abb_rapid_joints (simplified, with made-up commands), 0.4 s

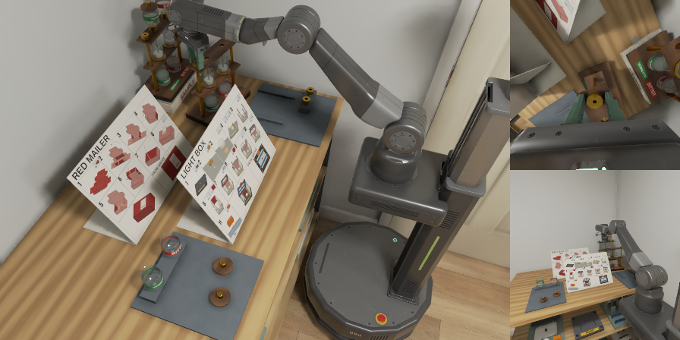R joints 0 60 24 0 95 119, 775 -66 272, 0 0 -100, 87 -49 0, 36. Torso joints 534. Base. Camera 162 1042 1165, 22 -61 -76, -94 -34 0
MoveAbsJ [0.0,60.3,24.0,0.0,95.4,119.3], v10, fine, tool0;
g_MoveTo 35.8;
Set_torso [534.4];
Set_base [0.0,0.0,0.0];

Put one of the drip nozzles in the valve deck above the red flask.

MoveAbsJ [0.2,59.3,21.3,0.0,99.2,119.1], v80, fine, tool0;
